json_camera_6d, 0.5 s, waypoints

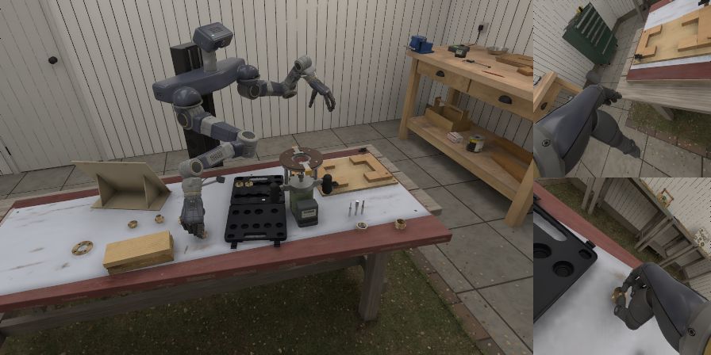R -229 203 1111, 7 87 48, 8 48 -87, 0, tips 18 35 105, 19 56 107, 7 44 64, -10 41 57, -22 41 51. L 279 -364 1635, 6 83 55, -81 -28 51, 96, tips 15 12 123, 21 -106 124, 4 -106 125, -13 -107 122, -28 -104 102. Base. Camera 774, -6 -83 -55
{"right": {"position": [-0.229, 0.203, 1.111], "rotation": [0.994, -0.098, 0.042, 0.084, 0.479, -0.874], "gripper": 0.000, "thumb": [0.018, 0.035, 0.105], "index": [0.019, 0.056, 0.107], "middle": [0.007, 0.044, 0.064], "ring": [-0.010, 0.041, 0.057], "little": [-0.022, 0.041, 0.051]}, "left": {"position": [0.279, -0.364, 1.635], "rotation": [-0.583, 0.474, -0.660, -0.810, -0.283, 0.513], "gripper": 0.096, "thumb": [0.015, 0.012, 0.123], "index": [0.021, -0.106, 0.124], "middle": [0.004, -0.106, 0.125], "ring": [-0.013, -0.107, 0.122], "little": [-0.028, -0.104, 0.102]}, "base": [0.000, 0.000, 0.000]}

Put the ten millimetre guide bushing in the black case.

{"right": {"position": [-0.212, 0.118, 1.136], "rotation": [0.984, -0.162, 0.078, 0.148, 0.476, -0.867], "gripper": 0.000, "thumb": [0.019, 0.042, 0.102], "index": [0.021, 0.047, 0.102], "middle": [0.007, 0.045, 0.063], "ring": [-0.010, 0.043, 0.056], "little": [-0.021, 0.042, 0.051]}, "left": {"position": [0.278, -0.364, 1.635], "rotation": [-0.584, 0.473, -0.660, -0.810, -0.284, 0.513], "gripper": 0.096, "thumb": [0.015, 0.012, 0.123], "index": [0.021, -0.106, 0.124], "middle": [0.004, -0.106, 0.125], "ring": [-0.013, -0.107, 0.122], "little": [-0.028, -0.104, 0.102]}, "base": [0.000, 0.000, 0.000]}
